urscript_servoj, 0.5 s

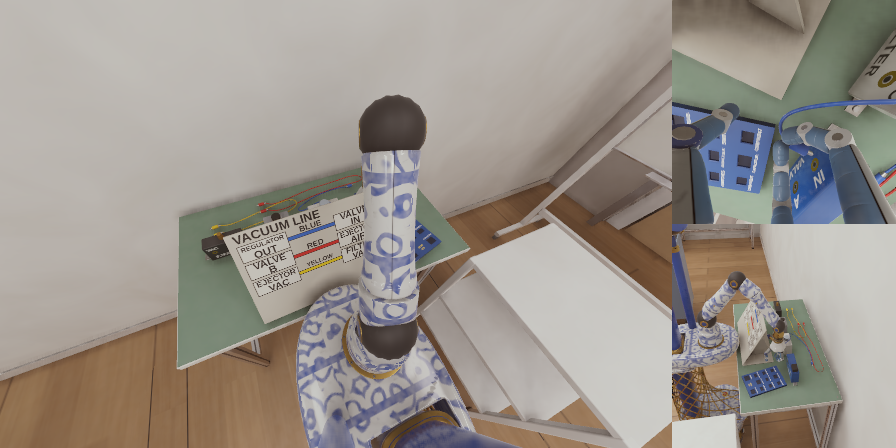R joints 15 31 -11 111 8 40 -28, 449 -178 53, -2 0 -100, 100 -5 -2, 38, tips 0 -63 147, 8 1 137, -9 1 137. Torso joints 583. Base. Head -22 54. Camera 8 124 718, 55 -22 -81, -37 -93 0
servoj([0.2686, 0.5357, -0.1903, 1.9415, 0.1356, 0.6926, -0.4922])
rq_move(188)
set_thumb([0.000, -0.063, 0.147])
set_index([0.008, 0.001, 0.137])
set_middle([-0.009, 0.001, 0.137])
set_torso([0.583])
set_base([0.000, 0.000, 0.0000])
set_head([-0.3835, 0.9409])

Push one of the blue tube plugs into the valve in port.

servoj([0.2738, 0.5377, -0.1866, 1.9424, 0.1341, 0.6849, -0.5054])
rq_move(215)
set_thumb([0.000, -0.063, 0.146])
set_index([0.000, 0.000, 0.133])
set_middle([0.000, 0.000, 0.132])
set_base([0.000, 0.000, -0.0001])
